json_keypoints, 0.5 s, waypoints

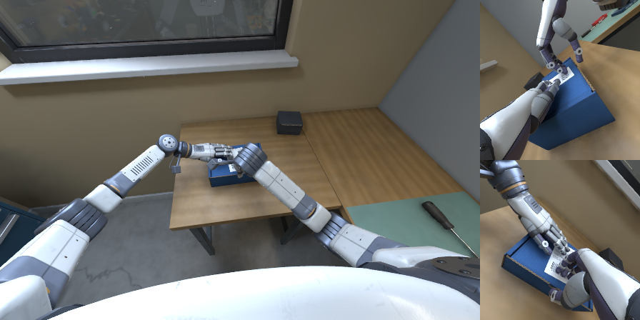R 501 -49 951, 0 0 -100, 100 4 0, 32, tips 16 23 125, 21 71 125, 4 71 125, -13 71 122, -27 73 110. L 580 48 892, 5 -30 -95, -13 94 -31, 30, tips 55 -104 74, 27 -144 95, 4 -154 101, -18 -145 98, -39 -120 89. Base. Head -7 52. Camera 123 -9 1501, 61 -7 -79, -12 -99 0
{"right": {"points": [500.5, -49.0, 1071.1, 474.5, -49.7, 951.1, 526.7, -47.8, 951.1], "thumb": [15.6, 23.4, 124.6], "index": [21.1, 70.7, 125.5], "middle": [4.2, 70.7, 125.1], "ring": [-12.6, 71.1, 121.6], "little": [-27.1, 72.7, 109.6]}, "left": {"points": [574.2, 84.5, 1006.6, 576.8, 71.5, 884.8, 583.5, 24.6, 900.1], "thumb": [55.4, -104.0, 74.3], "index": [26.7, -143.7, 94.9], "middle": [4.3, -154.0, 101.4], "ring": [-17.8, -144.7, 97.7], "little": [-39.5, -120.0, 88.9]}, "base": [0.0, 0.0, 0.000], "head": [-0.117, 0.909]}

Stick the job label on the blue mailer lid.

{"right": {"points": [487.5, -103.0, 1102.4, 475.1, -104.9, 980.3, 525.6, -93.6, 986.1], "thumb": [15.4, 23.0, 124.6], "index": [21.2, 71.1, 125.1], "middle": [4.0, 71.0, 125.2], "ring": [-12.4, 70.4, 121.4], "little": [-27.1, 72.9, 109.6]}, "left": {"points": [575.4, 83.1, 1011.4, 577.5, 66.2, 891.4, 582.2, 33.7, 900.9], "index": [26.4, -142.8, 96.8], "middle": [3.8, -144.9, 111.2], "ring": [-16.8, -141.2, 101.6], "little": [-39.7, -120.4, 88.3]}, "base": [0.1, -0.1, 0.000]}
